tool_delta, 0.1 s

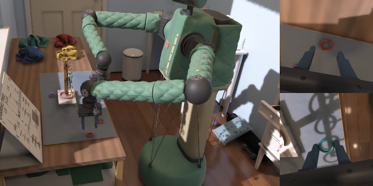R -187 908 1617, -19 98 -6, 94 20 29, 36. L -176 907 1259, 0 100 0, -96 0 -29, 52. Base. Camera 973, 4 49 87, 100 -8 0

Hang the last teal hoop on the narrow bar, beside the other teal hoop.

R496485485519499500490 L500500500 B500500500
